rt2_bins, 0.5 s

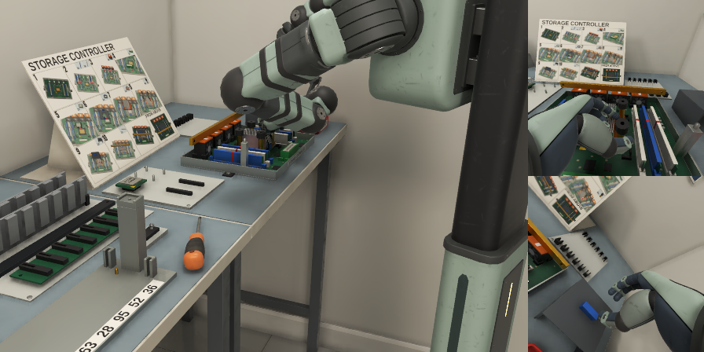R 673 -249 137, 1 -1 -100, 94 35 1, 28, tips 13 19 104, 20 60 106, 5 59 105, -8 34 55. L 499 -74 60, 56 -53 -64, -69 -72 1, 21, tips 13 -17 104, 13 -65 105, 6 -38 57, -9 -35 51. Base. Camera -434 1052 481, 61 -71 -36, -75 -66 2

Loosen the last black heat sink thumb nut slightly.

0 128 128 128 128 128 128 164 128 128 128 128 128 128 128 128 128 128 128 128 133 142 150 128 129 95 188 128 126 128 128 130 128 128 129 131 128 129 130 128 128 128
